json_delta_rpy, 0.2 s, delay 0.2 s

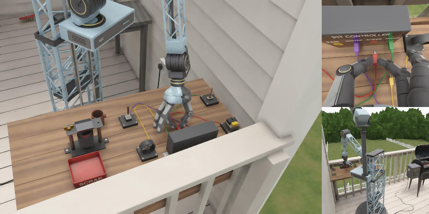R 681 -183 924, 31 -36 -88, -70 -72 6, 9, tips 0 -18 175, 30 92 177, 0 15 176, -30 93 177. Camera 1028 -1056 1937, -32 64 -70, 86 51 7

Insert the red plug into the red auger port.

{"arm": {"position": {"x": 8.8, "y": -5.7, "z": 0.8}, "rotation": {"roll": 0.0, "pitch": 0.0, "yaw": 0.2}, "grip": 0.00}}
